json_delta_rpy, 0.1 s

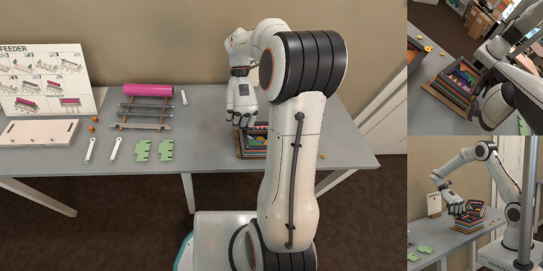R 514 -2 859, 0 0 -100, -99 -11 0, 0, tips 23 50 154, 26 82 156, 9 62 101, -14 57 90, -30 56 81. Base. Head 0 54. Camera 14 157 1473, 58 0 -81, 0 -100 0

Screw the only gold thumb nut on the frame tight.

{"arm": {"position": {"x": 0.1, "y": 0.7, "z": 0.4}, "rotation": {"roll": -0.2, "pitch": 0.0, "yaw": -5.6}}}
